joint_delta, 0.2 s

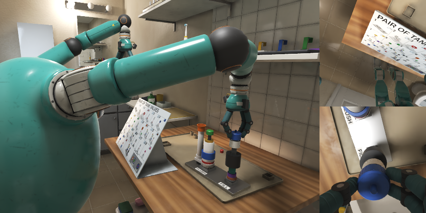R joints 105 83 -102 84 110 -80 49, 487 -430 217, -1 -1 -100, 86 -51 0, 31, tips 0 -24 145, 12 23 146, -12 24 146. L joints 116 55 -67 71 -72 115 -44, 492 193 443, 0 0 -100, 0 -100 0, 126, tips 0 75 145, 12 -74 147, -12 -74 147. Torso joints 483. Base. Camera -232 -680 463, 74 64 -21, 65 -76 1

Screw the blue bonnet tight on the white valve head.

R503499496501499501767486t500513496i500490497m500490497 L500500500500500500500500
